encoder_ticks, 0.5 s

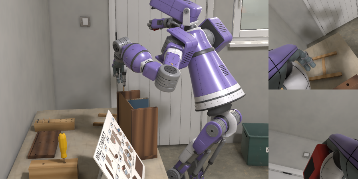R joints 69 59 -21 130 23 -76 -20, 557 -324 453, 67 -66 -34, 73 66 16, 33, tips -3 21 121, 22 65 124, 4 74 126, -15 67 122. L joints 140 128 -95 137 105 -82 -23, 238 374 285, -7 3 -100, -82 57 7, 70, tips 15 -4 124, 23 -89 125, 7 -89 125, -10 -40 66. Torso joints 449. Base. Camera -950 1696 791, 61 -73 -29, -77 -64 -1
2831,2718,1806,3523,2312,1187,1821,33,-3,21,121,22,65,124,4,74,126,-15,67,122,3636,3507,971,3607,3241,1111,1787,70,15,-4,124,23,-89,125,7,-89,125,-10,-40,66,449,0,0,2048

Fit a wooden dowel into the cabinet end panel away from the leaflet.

2832,2718,1806,3524,2313,1186,1821,18,11,69,101,20,40,113,5,56,120,-12,60,120,3630,3478,957,3614,3228,1137,1817,70,15,-5,125,23,-90,125,6,-89,125,-10,-40,66,449,0,0,2048
